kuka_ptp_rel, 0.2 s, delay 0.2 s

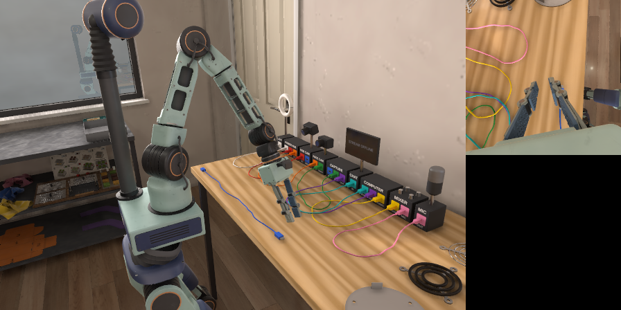R joints -31 21 -41 138 -35 17 97, 389 -148 84, 15 -41 -90, -94 -34 0, 29. Torso joints 387. Base. Camera -168 -969 685, 37 85 -36, 91 -42 -6

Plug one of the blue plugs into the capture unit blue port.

PTP_REL {A1 -3.40, A2 3.05, A3 -1.76, A4 1.37, A5 3.60, A6 -1.53, A7 1.70}
